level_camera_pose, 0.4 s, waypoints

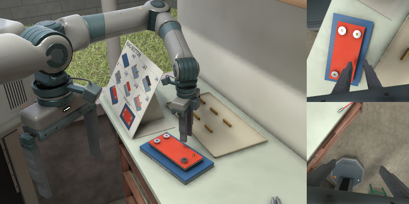R -190 456 532, 0 100 0, -57 0 -83, 128. L 79 720 999, 0 100 -1, 51 1 86, 32. Camera 809, -3 50 87, 100 5 0
R453614383500600500443500417128 L520680500500600499551501586032

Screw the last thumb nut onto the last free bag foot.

L523680530500600500472500596032
